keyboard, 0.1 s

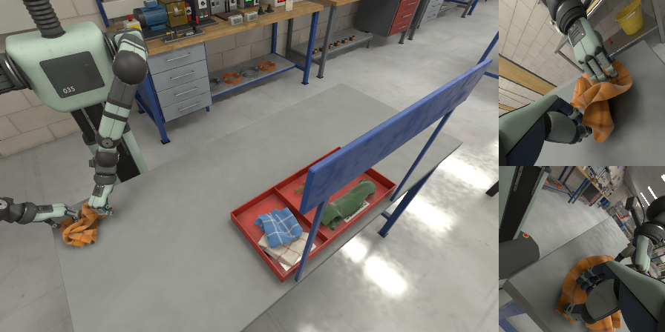R -640 753 468, 0 100 0, 80 0 60, 35, tips 12 15 104, 18 63 106, 3 63 106, -11 64 102. L -508 735 501, -1 100 0, 30 0 95, 0, tips 11 -37 104, 18 -39 104, 3 -37 105, -11 -38 102. Base. Camera 770, -1 72 69, 100 1 0

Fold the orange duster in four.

R> f1
